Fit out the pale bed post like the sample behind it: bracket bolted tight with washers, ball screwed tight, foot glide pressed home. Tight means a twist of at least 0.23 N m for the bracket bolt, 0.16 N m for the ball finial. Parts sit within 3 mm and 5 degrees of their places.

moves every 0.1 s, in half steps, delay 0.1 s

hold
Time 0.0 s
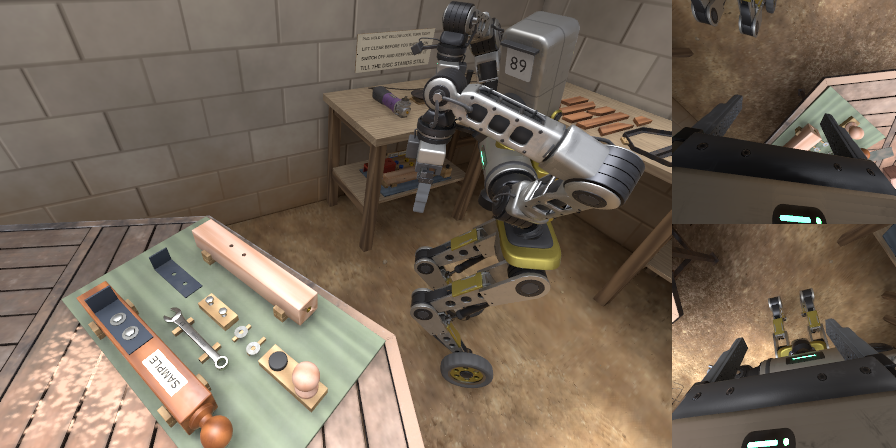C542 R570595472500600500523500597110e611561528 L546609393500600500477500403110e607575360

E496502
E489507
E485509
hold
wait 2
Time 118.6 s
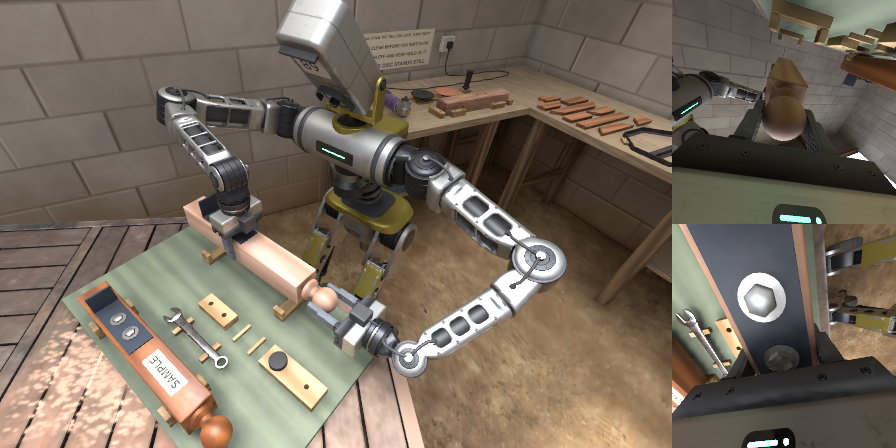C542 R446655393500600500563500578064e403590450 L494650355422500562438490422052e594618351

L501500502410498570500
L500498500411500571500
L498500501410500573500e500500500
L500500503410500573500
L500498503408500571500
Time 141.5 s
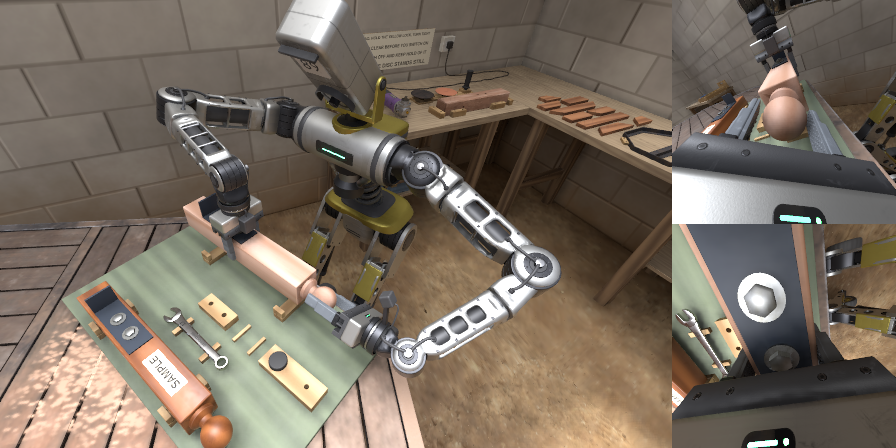C542 R446655393500600501562499578064e403590449 L493650356422500562551558564064e596625354

L502498499587500433500
L502498499589500429500e499484496
L501500502589500429500
L501500502589500429500
L501500502589500429500
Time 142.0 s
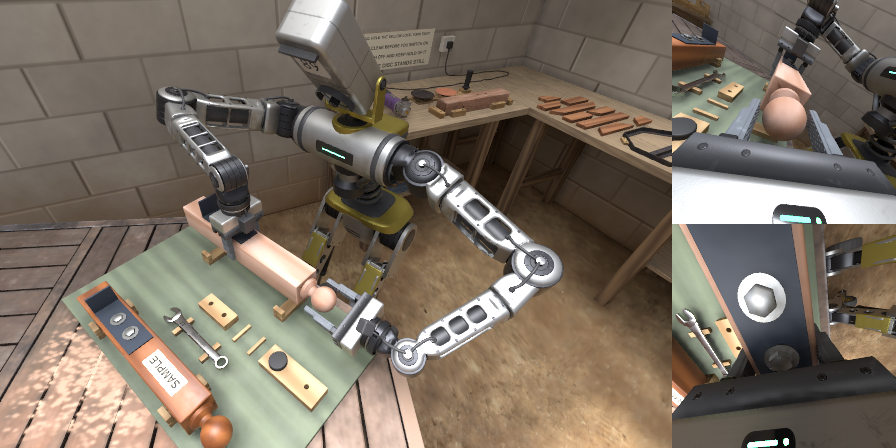C542 R446655393500600500562500578064e403590449 L493650356422500562558464573064e596623353

L500498500589500429500
L500498500590500430500
L501500502590500430500
L501500502589500429500e496488495
L501500502590500427500
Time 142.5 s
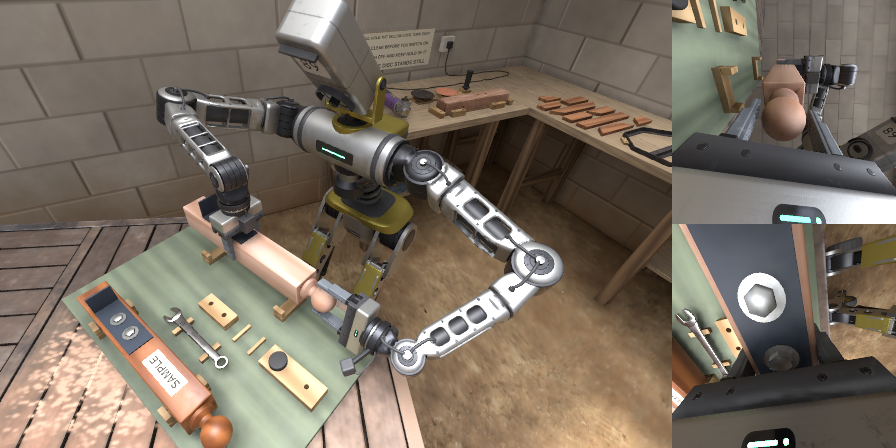C542 R446655393500600501562499578064e403590449 L493650356422499562507401508064e595622352

L500498500589500429500
L500500500589500429500
L501500502590500430500
L501498502590500430500
L501498502589500429500e496488495
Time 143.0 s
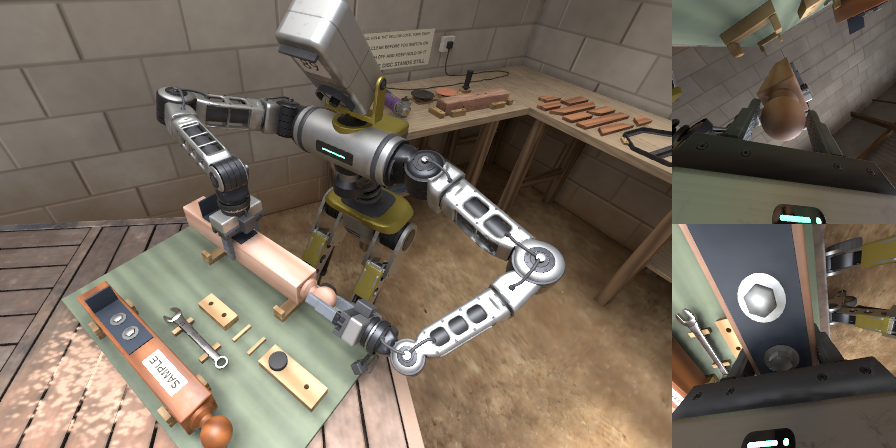C542 R446655393500600501562500578064e403590449 L493650356421500562449445434064e595619351

L500498500589500429500
L502500499590500430500
L501500502590500430500
L501500502589502429500
L501500502589502429500
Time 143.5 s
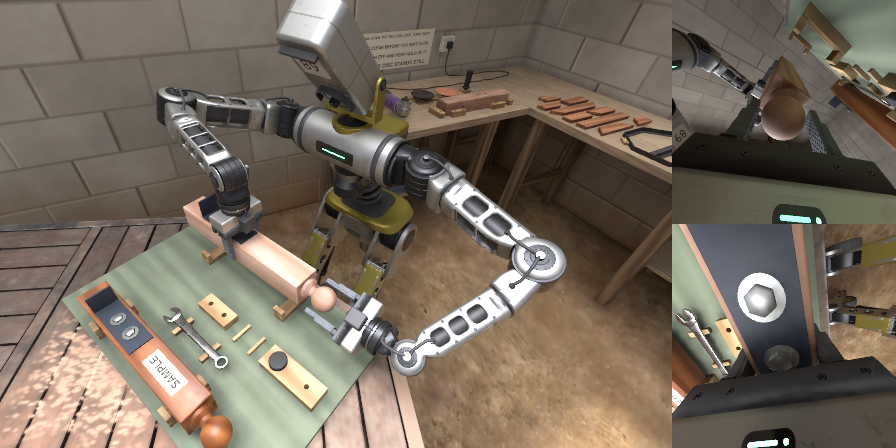C542 R446655393500600501562500578064e403590449 L493650356421500562446548431064e594617351

L500498500590500430500e492486493
L501498502584500435500
L500498500551500459500
L500500500519500485500
L501500502
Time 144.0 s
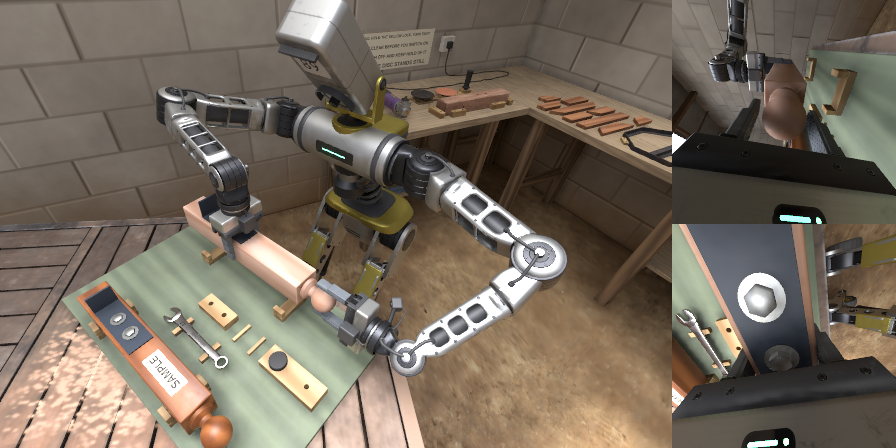C542 R446655393500600500562500578064e403590449 L493650356422500562492599490064e593615350

hold
hold
hold
L500500500500500500484
hold
hold
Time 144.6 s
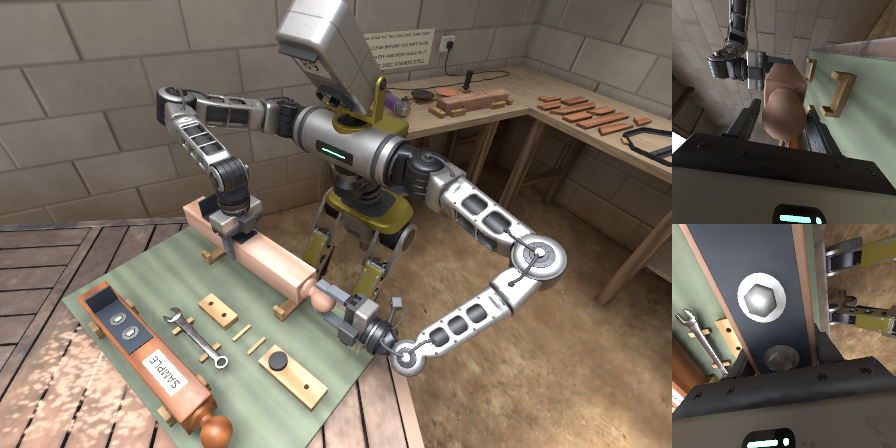C542 R446655393500600501562500578064e403590449 L493650356422500562493599491053e593615350

hold
L501498502480500516494
L501498502447500543500
L501500502427500559500
L501500502419500562500
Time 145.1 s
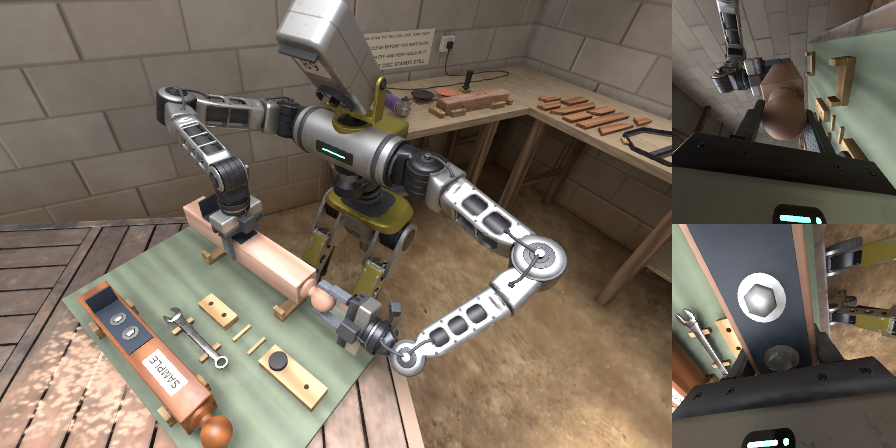C542 R446655393500600500562500578064e403590450 L493650356422500562473590466052e593615350

L501500502416500565500
L500500500416500565500
L500500500419500565500
L500498500419500565500
L501498502417498566500e500500500
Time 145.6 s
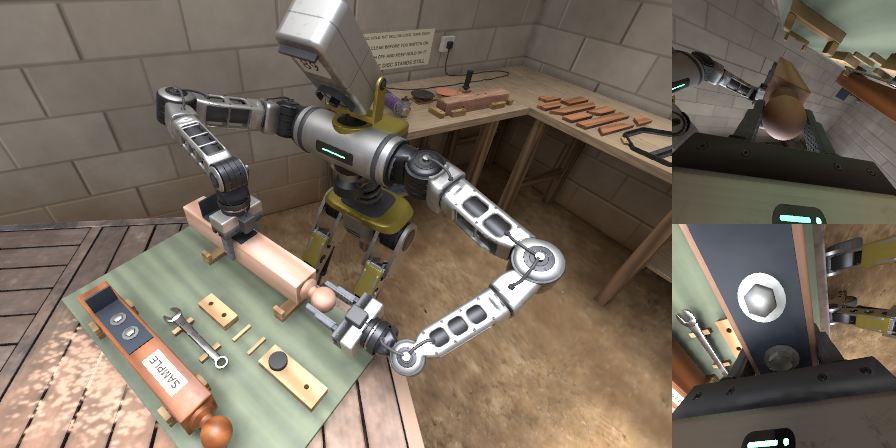C542 R446655393500600501563500578064e403590449 L493650356422500562438513423052e594618351

L501500502417500566500
L500500500418500564500
L501500502418500564500
L501500502417500566500
L501500502417500566500
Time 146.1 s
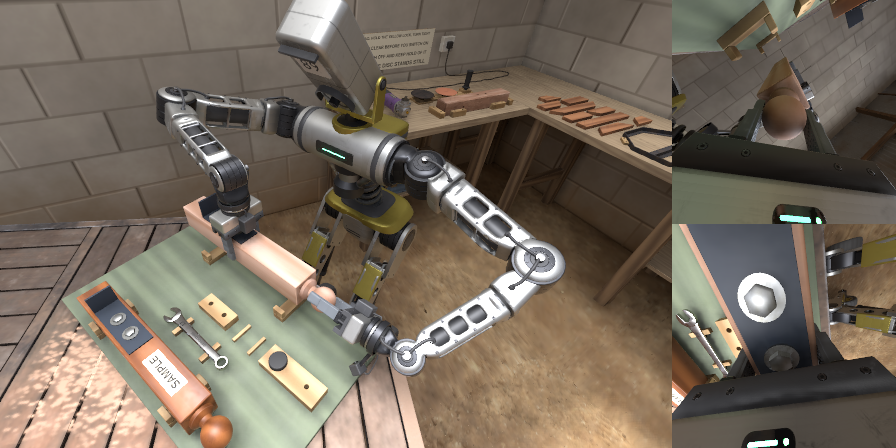C542 R446655393500600500563500578064e403590449 L493650356422500562460424449052e594619351

L501500502418500564500
L501498502418500564500
L500500500418500564500
L500500500416500565500e500502500
L501500502416500565500
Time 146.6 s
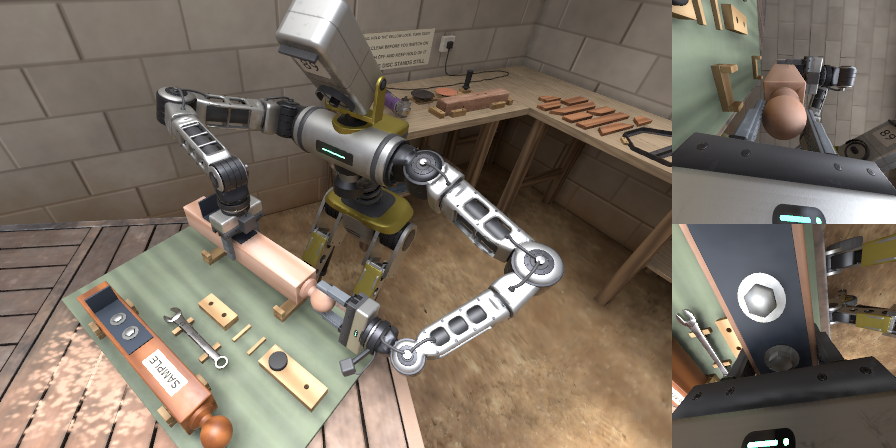C542 R446655393500600500563500578064e403590450 L493650356422499562518404522052e595622352

L500500500418498564500
L500500500422498560500
L500500500432500552500
L500500500443498544500
L500498500453498538500
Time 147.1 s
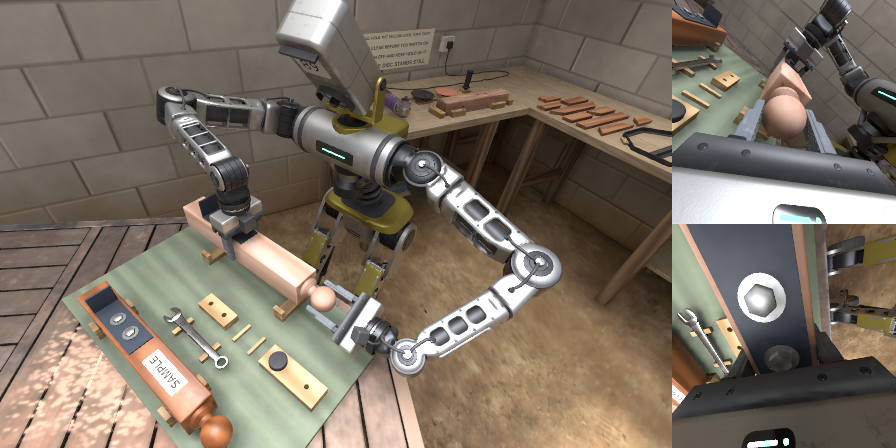C542 R446655393499600499563501578064e403590450 L493650356422500562557461572053e595623353

L501498502467500526500
R503490500503500495500 L501500502484500513500
hold
hold
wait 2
L501498502495502504516
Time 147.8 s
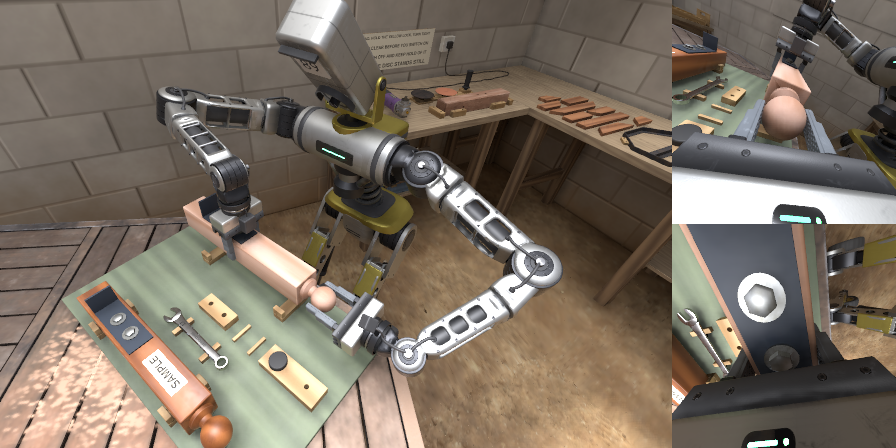C542 R446655393499600500562501578064e403590449 L493650356421500562561482577052e596624353

hold
R501490502
L500500500
R500490500498500501500 L503500497
L523500484
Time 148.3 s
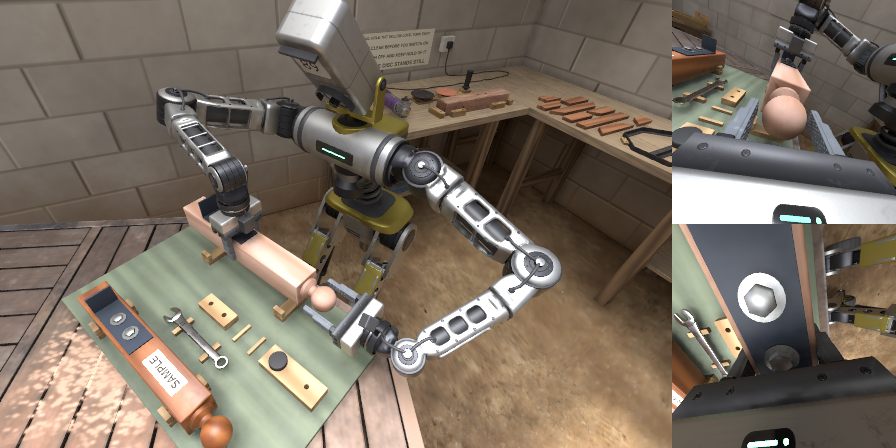C542 R447655393501600501563499578064e403591449 L493650356422500562562485577068e596624353

L543500468497500497518
L545498469482500481500
R501494502498500501500 L535498482467504465500
R500514500492500506500 L525498496461506457500
R500538500486500508500 L518498501458506454500
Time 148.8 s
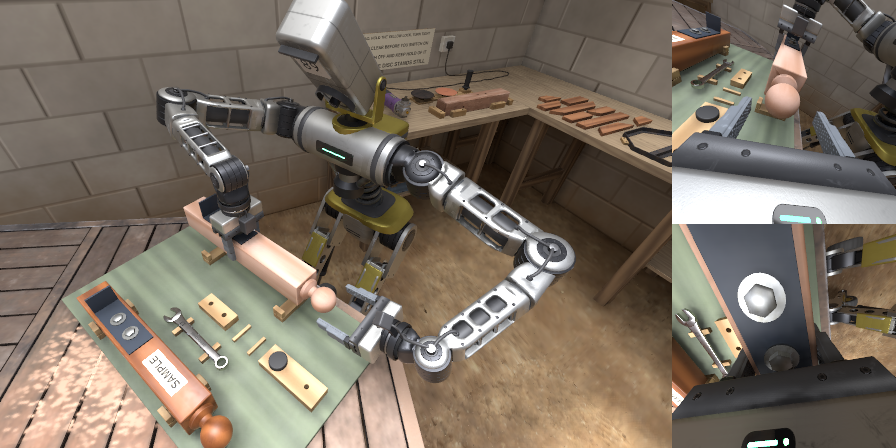C542 R446656393499600499563501578064e403590449 L502650350425524562561487578086e600619355

R500544500486500508500 L516496500457506453500
R500538500491500508500 L517496499456504451500
R500528500494498505500e504506492 L519496498455504454500e487482484
R501520502e502506496 L520496497455506454500
R504506505e502506496 L522494495457506453500
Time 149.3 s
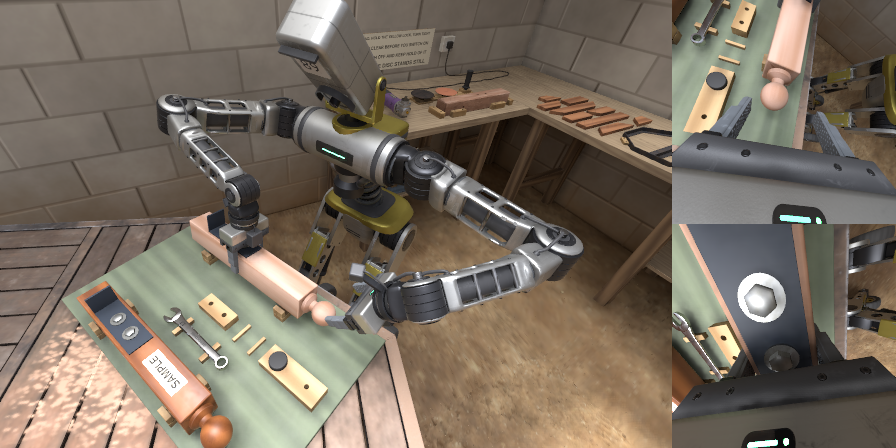C542 R446669392492599490562512578064e402595448 L507649350451576543560493580086e601613355

R505494506e502500499 L521492494457504453500
R505488506e503496500 L522488492455504454500
R505490506e503498500 L522486492458504457500
R504494505503500495500 L516488495467504465500
R503498503507500492500 L512492496476502473500
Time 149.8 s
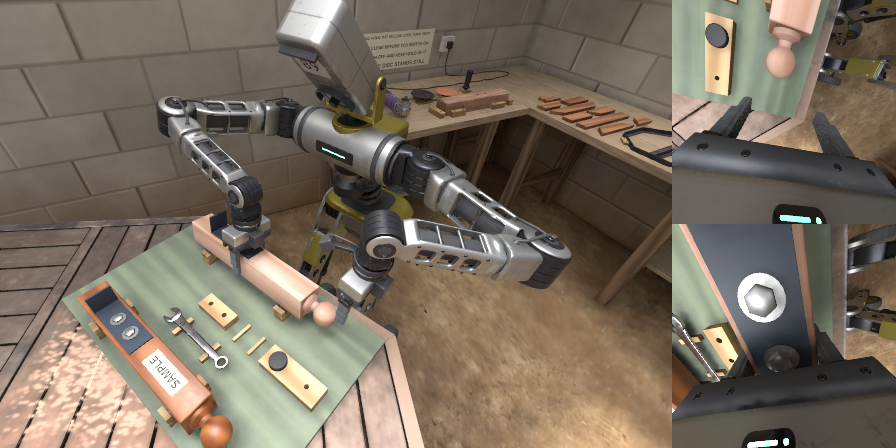C542 R447670393492599490562512577064e402596448 L512646348491599508562500579086e589609347

R503502503511500491500 L507496499487502484500
R503502503511500491500 L504498502
L501500502500500500500
hold
hold
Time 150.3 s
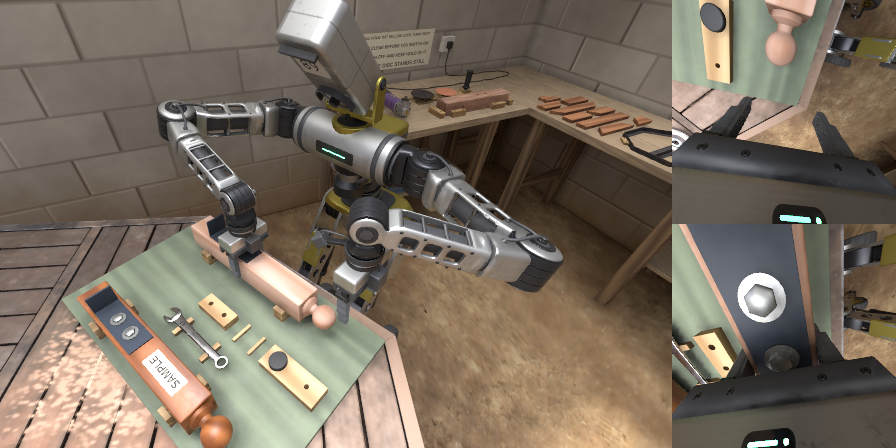C542 R447672393498600497562503578064e402598447 L514645347500600500562500578086e583608345

hold
hold
hold
L503498503
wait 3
R503496500503500495500
R501502502505500493500
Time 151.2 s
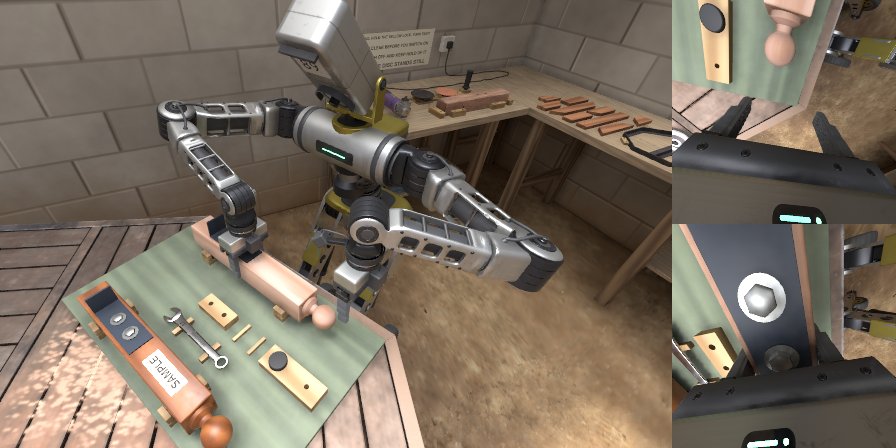C542 R447672393498600497562504578064e402598447 L514645347500600500562500578086e584608345

R500506500
R499512498501500502524
R500506497
hold
hold
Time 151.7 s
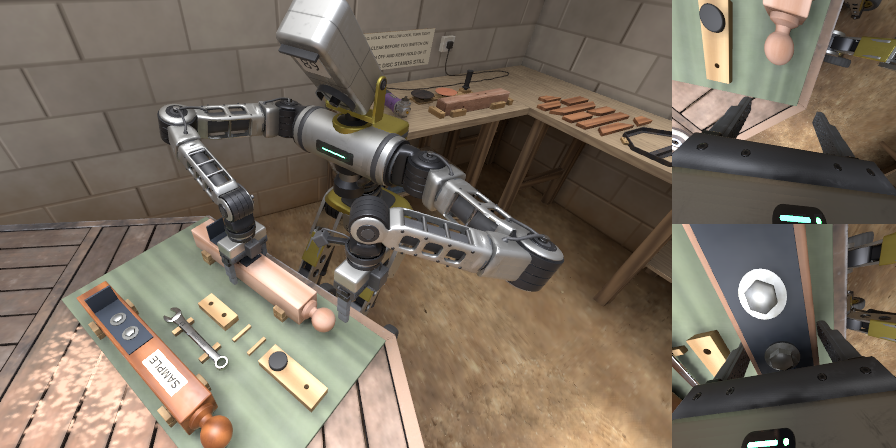C542 R447675393499600500563501578088e402600446 L514645348500600500562500578086e584608345

hold
hold
L500500500
hold
R500484500
R500452500e499468511
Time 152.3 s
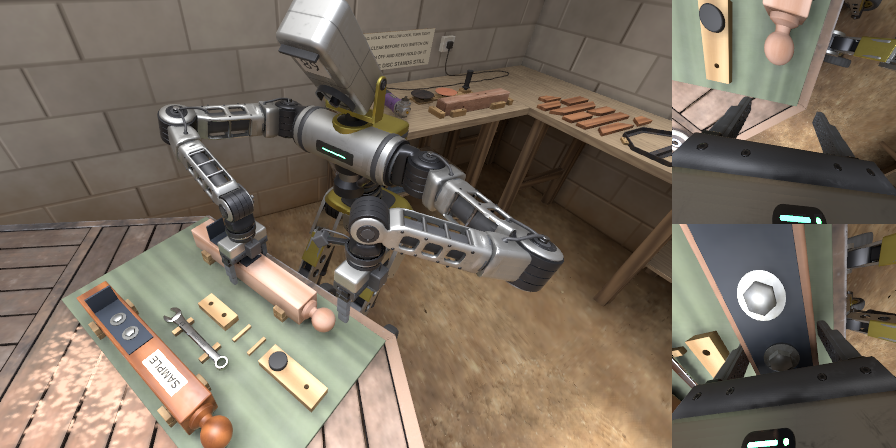C542 R447675393500600500563500578088e402600446 L514645348500600500562500578086e584608345

R502424499500496500500
R504410492500490500500
R512422473500468500500
R523454446500438500500
R532478428502418499500
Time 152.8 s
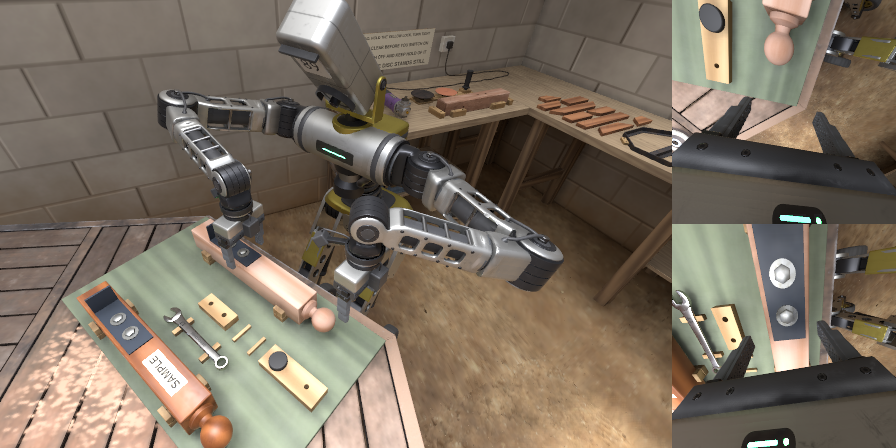C542 R449655389500600499547501588088e404591447 L514645348500600500562500578086e584608345

R534486424502410499500
R534488424498408501500
R533490422495410504500e553504442
R533494420494410505468
R533498420488410507500
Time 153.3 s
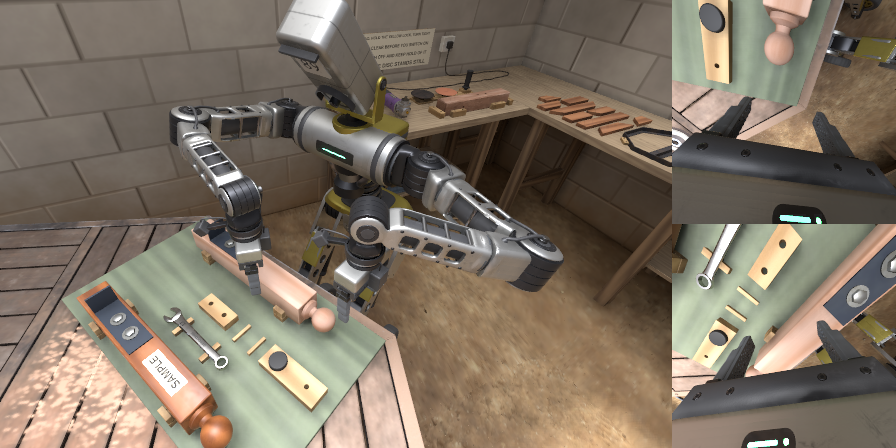C542 R458652367499600499465501594088e417594430 L514645348500600500562500578086e584608345

R533504420482412509500
R533510417477414513500
R534514414474414513500
R535516413473414514500
R533522417472420513500
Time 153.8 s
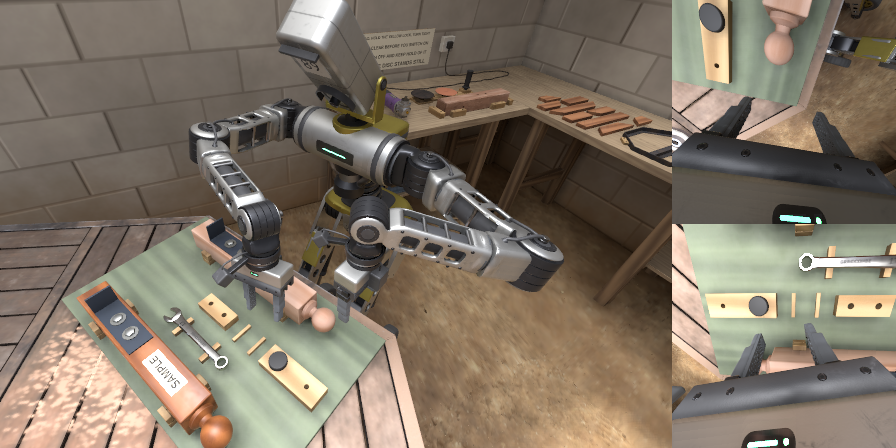C542 R467654344497598479407506536056e430598419 L514645348500600500562500578086e584608345

R532536425473426511500
R523546446479446509500
R511550476490474503500
R502540496
R500520500
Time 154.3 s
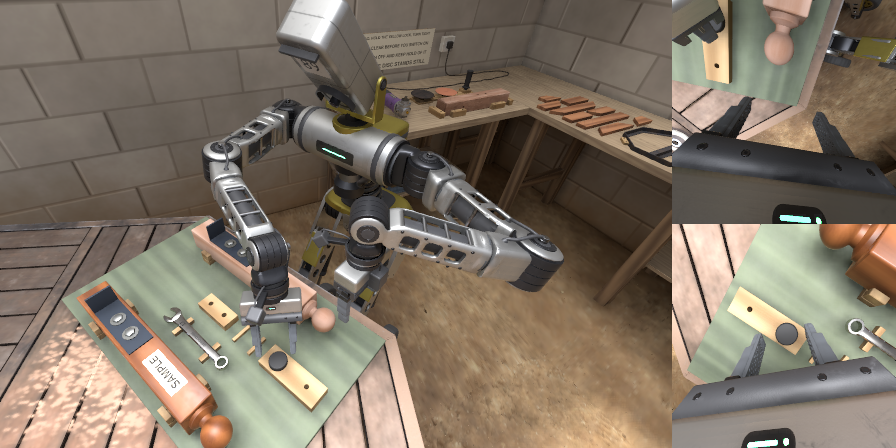C542 R473665331505593463401500488056e437607414 L514645348500600500562500578086e584608345

hold
hold
R498500501
R497510500
R500530497
R502540499
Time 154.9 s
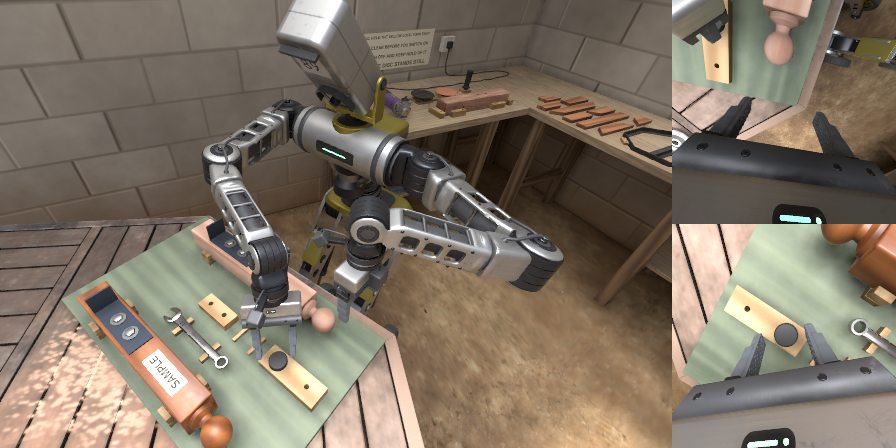C542 R473667331505593463401501489056e436609414 L514645348500600500562500578086e584608345

R502536499
R500526500
R500512500
hold
hold
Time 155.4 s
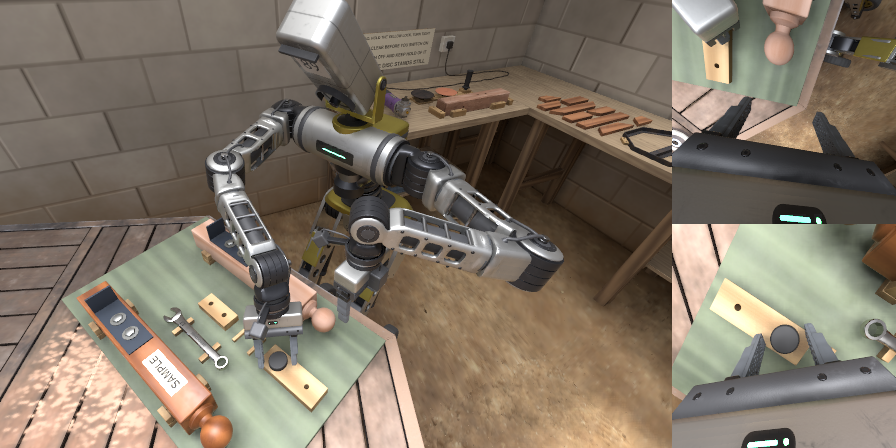C542 R473675330505593463401501489056e438613414 L514645348500600500562500578086e584608345

R500500500500500503460
R500500500500500503460
R500500500500500500460
R500500500502500499490
R500500500500500500490
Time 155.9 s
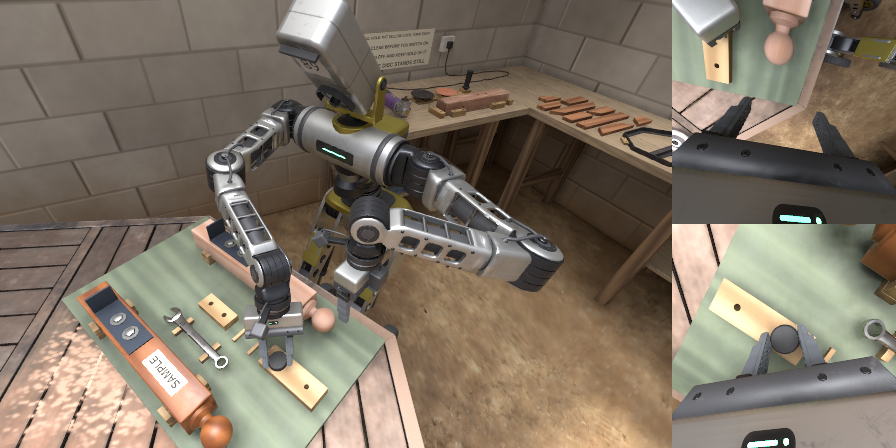C542 R473675330504593463401500489037e438613414 L514645348500600500562500578086e584608345

R500500500500500500490
hold
hold
hold
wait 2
R500472500
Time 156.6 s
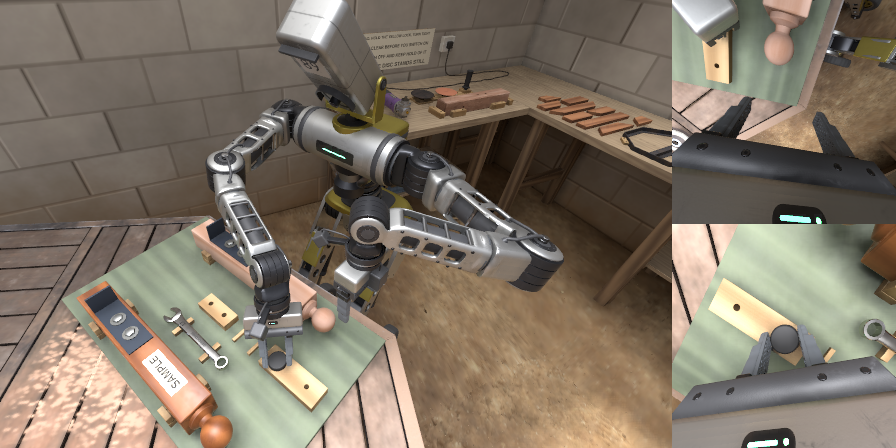C542 R473675330504593463401500489037e438613414 L514645348500600500562500578086e584608345

R500444500
R493424508500504497500
R484418518504510492500
R460438543511520481500
R439468564517530471500
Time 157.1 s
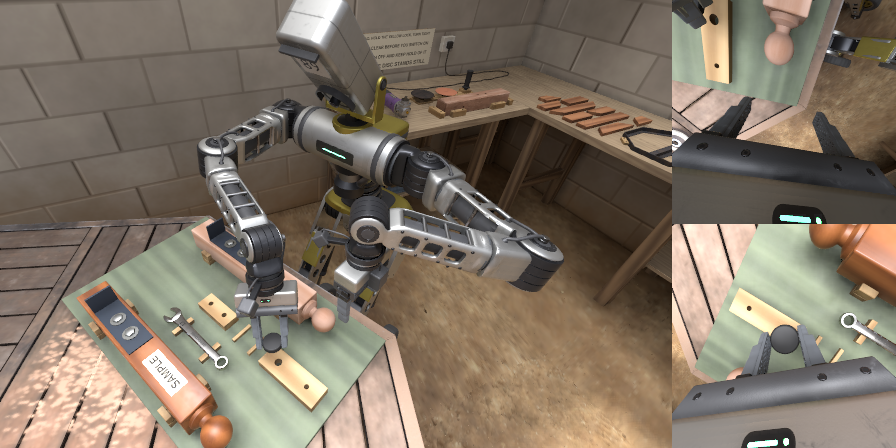C542 R471658333506593464400505494037e434605415 L514645348500600500562500578086e584608345

R429482575519534467500
R430486576520536464500
R431488576520536464500
R428488576521536465500e432508572
R429486575521536465500
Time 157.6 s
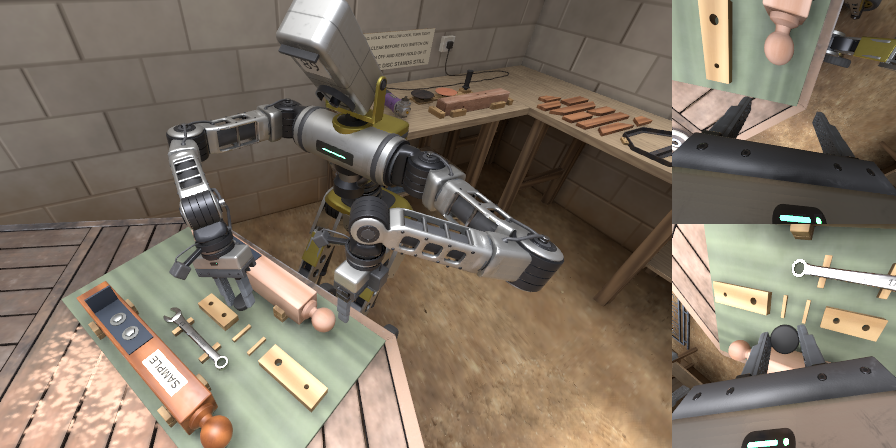C542 R452653354527593475411534530037e412605432 L514645348500600500562500578086e584608345

R429484575521536465500
R431486574521536465500
R431486574519536467500
R431484574519536467500
R431484574520536464500
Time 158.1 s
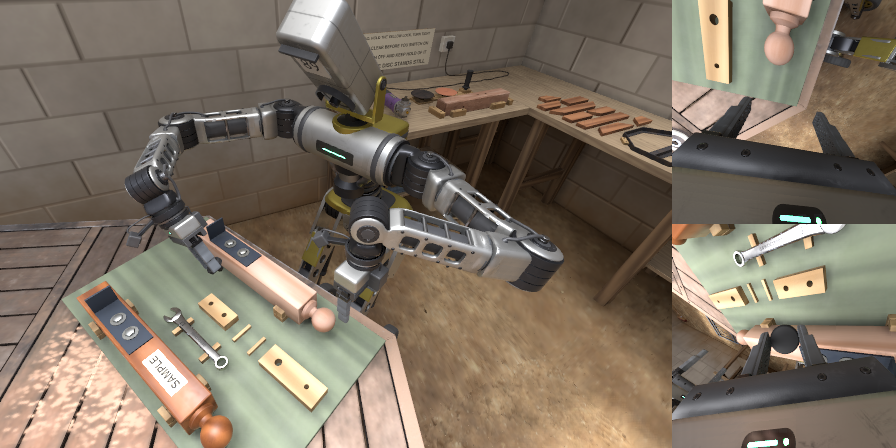C542 R432648374548585478441550564037e398609455 L514645348500600500562500578086e584608345

R434490574520536464500e479510586
R436494577521538462500 L497502503
R443500582523540461500 L474510516
R445506582523542461500 L449520529
R450512584521542460500 L428526538
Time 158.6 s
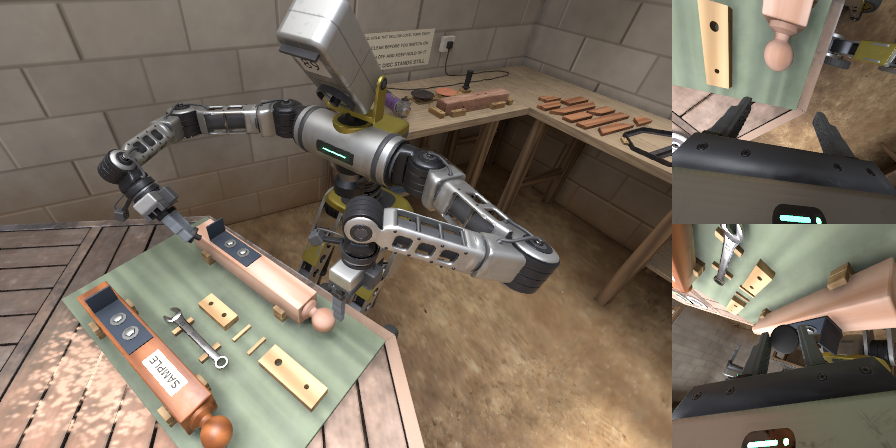C542 R415646396567568472489547587037e392613479 L510646350500600500562500578086e581608344

R455516585523542458500 L417530544
R459522587523544458500 L414532546
R462526587523544458500 L417534544
R462528587523544458500 L432542537
R465534582521540460500 L450552527
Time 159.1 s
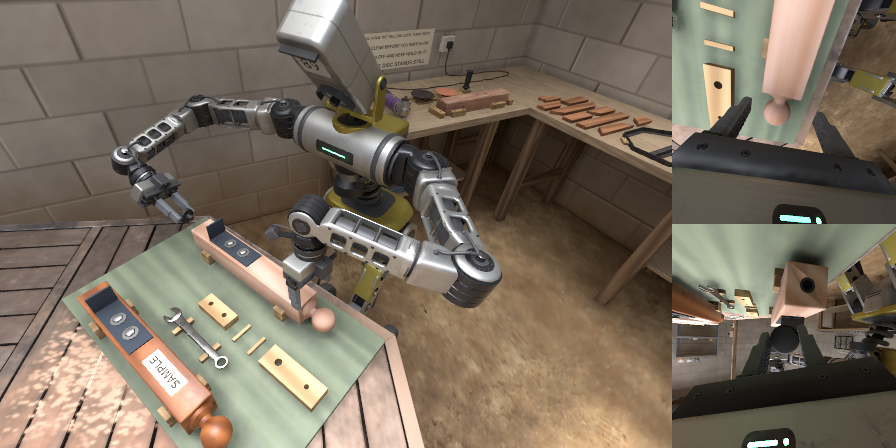C542 R403652420575547453542521588037e396616505 L488655362501600500562500578086e557611338

R478556559518532468500 L476562514
R491578533512520480500 L493568503
R502574512505510491500 L500564500
R507558499 L500550500501500502460
R505532496501500502500 L500526500500500500460
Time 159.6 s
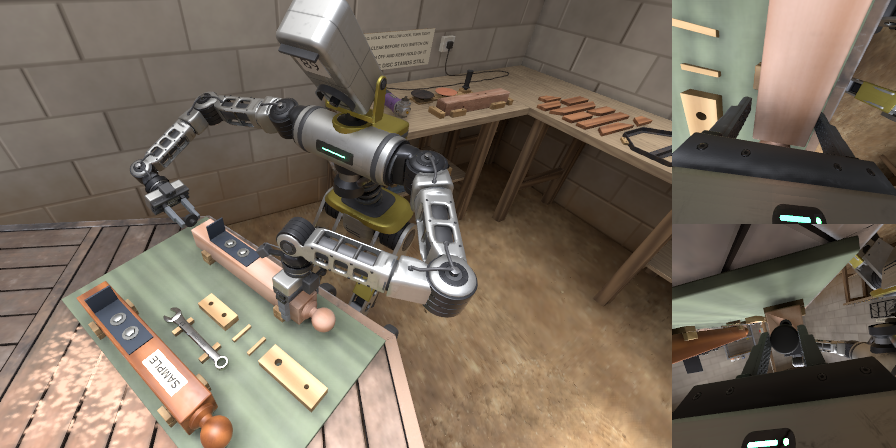C542 R399668431573537442563500578037e400618515 L483672364500600500562500578086e550619339

L502508499500500500460
L500502500500500500490
L500502500500500500490
R500500500 L500502500500500500490
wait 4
R516498487
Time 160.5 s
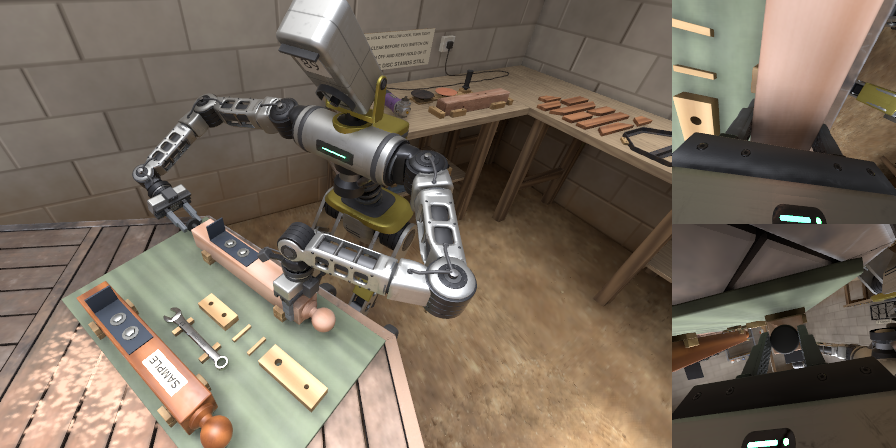C542 R400671431572538442562500578037e400619514 L483674364500600500562500578064e550621339

R528498477
R525500480
R516500487
R511500491
R511500491e497494497
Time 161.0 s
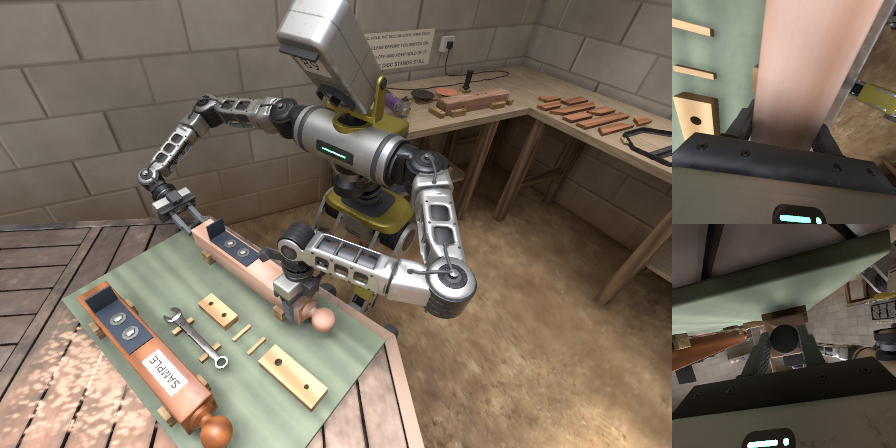C542 R405671427572538442562500578037e400620514 L483674364500600500562500578064e550621339

R511500491
R509500492
R506500495
hold
hold
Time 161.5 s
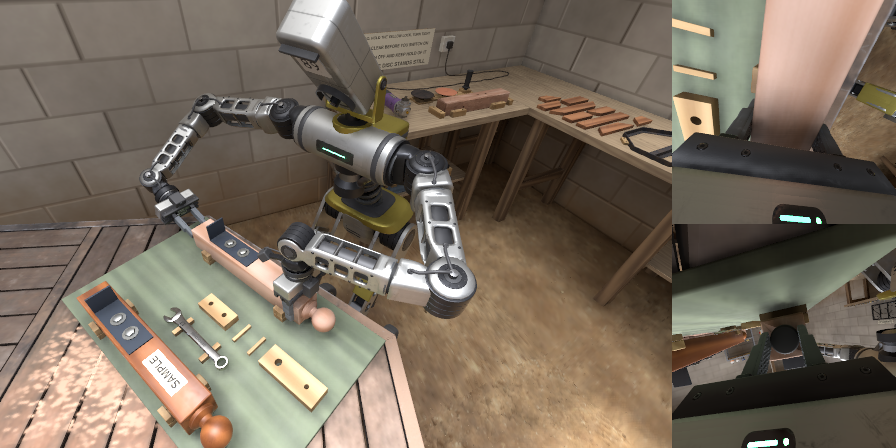C542 R407671425572538442562500578037e399619513 L483674364500600500562500578064e550621339

hold
R506500495
R514500489
R517500486
R520500484
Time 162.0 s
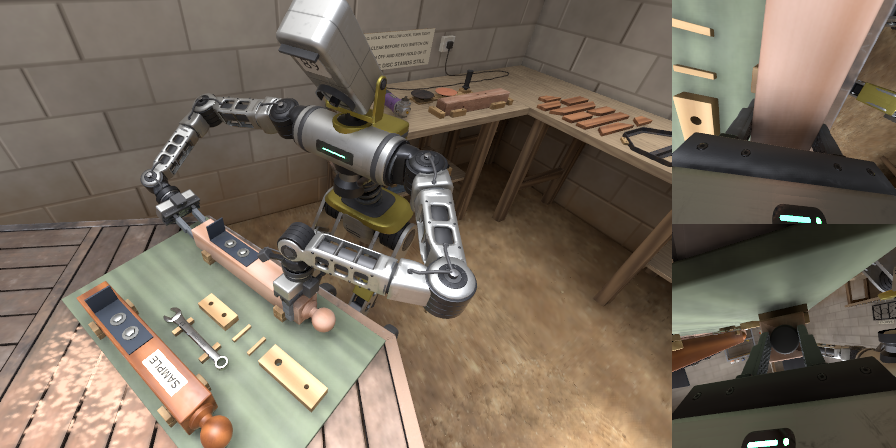C542 R408671424572538442563500578037e399619513 L483674364500600500562500578064e550621339

R526500479
R531500478
R529500482
R526500482
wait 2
R515500490
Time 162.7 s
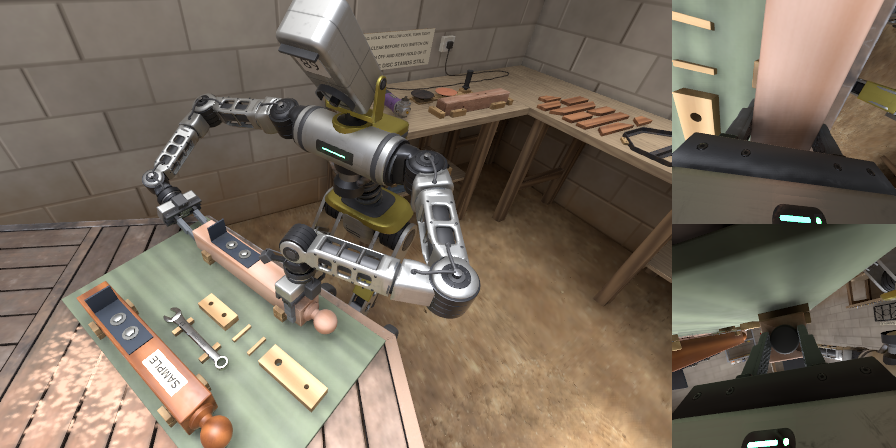C542 R410671422572539442563500578037e399619513 L484674363500600500562500578064e552621339

R504500499
R495500507
R487500513
R489500512
R492500506
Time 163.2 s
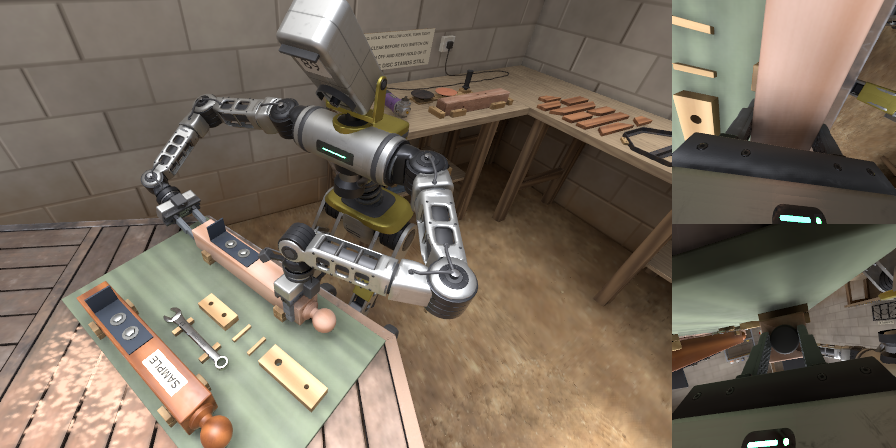C542 R409671423572538442562500578037e399619513 L483674364500600500562500578064e551621339

hold
hold
R500500500
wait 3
R498500501500500500520 L500502500500500500522
hold
hold
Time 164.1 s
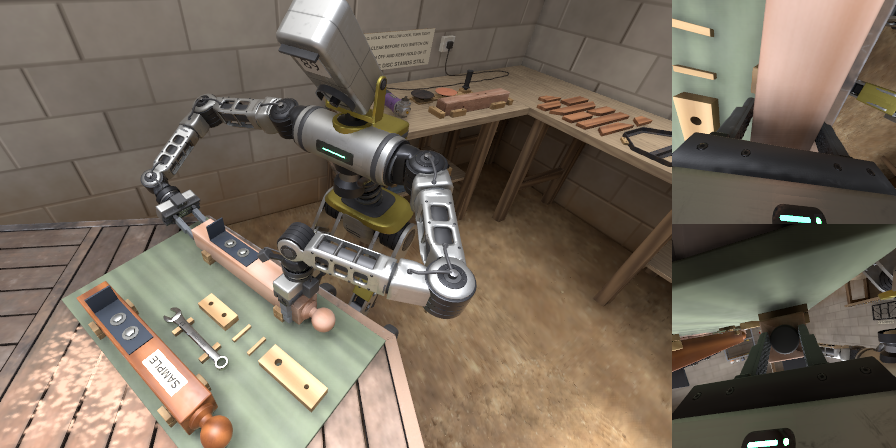C542 R408671424572538442562500578054e399619513 L483674364500600500562500578086e550621339

R500500500
R492496506 L500490500
R473486521 L500464500
R459470533 L502438499
R461448531 L506420498
